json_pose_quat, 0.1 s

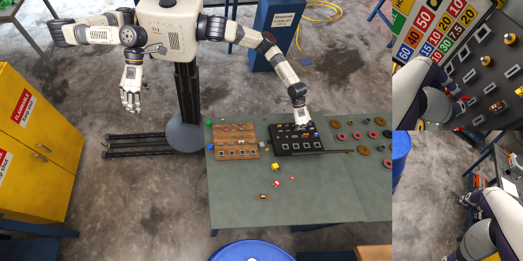R 521 19 1380, 0 0 -100, 100 0 0, 96, tips 15 -12 123, 21 106 124, 4 106 125, -13 107 122, -28 104 102. L 256 741 963, -2 27 -96, -96 -27 -6, 0, tips 15 -39 124, 16 -54 125, 7 -45 62, -10 -43 56, -22 -42 50. Base. Camera 977 355 2019, -48 -14 -86, -21 98 -4
{"right": {"position": [0.521, 0.019, 1.380], "rotation": [0.000, -0.707, -0.707, 0.000], "gripper": 0.096, "thumb": [0.015, -0.012, 0.123], "index": [0.021, 0.106, 0.124], "middle": [0.004, 0.106, 0.125], "ring": [-0.013, 0.107, 0.122], "little": [-0.028, 0.104, 0.102]}, "left": {"position": [0.256, 0.741, 0.963], "rotation": [0.102, -0.791, 0.596, 0.087], "gripper": 0.000, "thumb": [0.015, -0.039, 0.124], "index": [0.016, -0.054, 0.125], "middle": [0.007, -0.045, 0.062], "ring": [-0.010, -0.043, 0.056], "little": [-0.022, -0.042, 0.050]}, "base": [0.000, 0.000, 0.000]}

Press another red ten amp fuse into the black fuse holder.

{"left": {"position": [0.255, 0.741, 0.961], "rotation": [0.099, -0.794, 0.593, 0.088], "thumb": [0.016, -0.050, 0.120], "index": [0.018, -0.043, 0.121], "ring": [-0.010, -0.044, 0.056]}}
